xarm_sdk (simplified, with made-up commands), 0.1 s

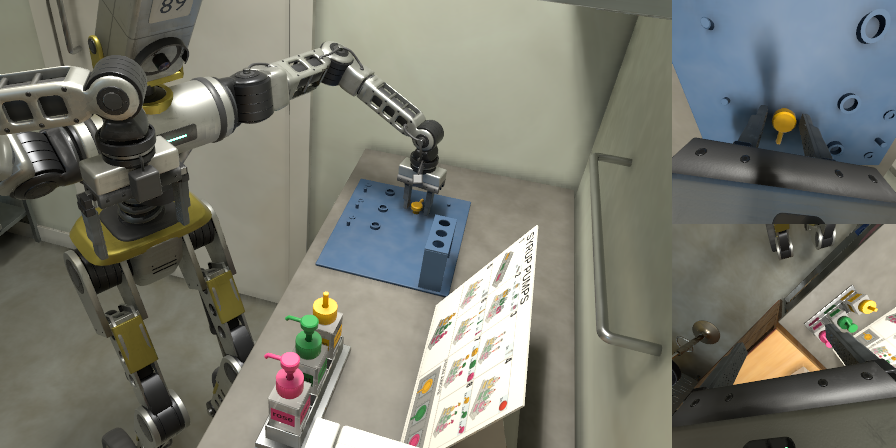R 364 -175 405, 0 0 -100, 0 100 0, 110. L 226 605 26, 0 0 -100, -95 -32 0, 45. Base. Camera 1006 -431 920, -58 55 -60, 67 74 5
right.set_servo_cartesian([363.8, -175.2, 404.6, 180.0, 0.0, -180.0])
right.set_gripper_position(850)
left.set_servo_cartesian([226.5, 605.3, 25.9, -179.9, 0.2, -71.3])
left.set_gripper_position(347)
base.move(0.0, 0.0, 0.0)

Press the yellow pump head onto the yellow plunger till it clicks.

right.set_servo_cartesian([363.7, -175.3, 404.1, 180.0, 0.0, -180.0])
left.set_servo_cartesian([226.1, 605.5, 26.0, -179.8, 0.2, -71.3])
